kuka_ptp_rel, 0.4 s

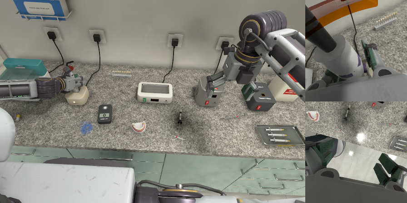R joints 11 105 8 115 -68 101 -153, 418 -444 319, 0 0 -100, 0 -100 0, 112. L joints 96 56 -117 111 -161 39 -93, 691 200 91, 82 -19 -54, -22 -98 1, 40. Torso joints 350. Camera 11 -194 743, 65 -1 -76, 4 -100 4

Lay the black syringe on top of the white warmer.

L: PTP_REL {A1 0.25, A2 0.30, A3 -0.03, A4 0.46, A5 0.26, A6 0.20, A7 -0.24}
L: GRIP(60.0)
